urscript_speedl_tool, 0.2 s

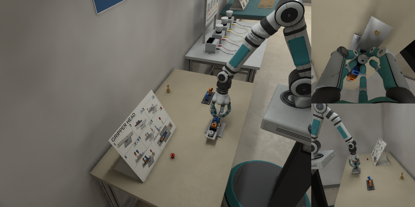R 300 911 945, -9 98 -17, 55 -10 -83, 34, tips 0 -25 146, 24 -8 146, 15 21 146, -15 20 147, -24 -8 146. Base. Camera 1004, -6 64 77, 100 9 0

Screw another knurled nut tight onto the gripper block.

speedl(in_tool([-0.003, -0.005, 0.010, 0.00, 0.00, 0.00]), a=5)
rq_move(213)
set_thumb([0.000, 0.020, 0.000])
set_index([-0.028, 0.007, 0.000])
set_middle([-0.016, -0.023, 0.000])
set_ring([0.015, -0.021, 0.000])
set_little([0.028, 0.007, 0.000])
set_base([0.000, 0.000, 0.00])
